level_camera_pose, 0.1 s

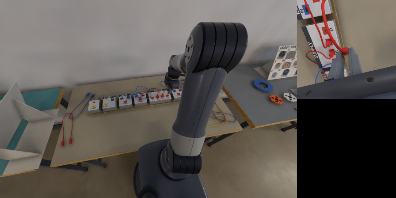R 142 571 483, -2 100 -1, 28 0 -96, 12. Base. Head -10 54. Camera 770, 0 81 59, 100 0 0
R535643371498600499528500404012 B500500500 E500500

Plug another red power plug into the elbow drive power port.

R543643378514599503526500403000 E501500
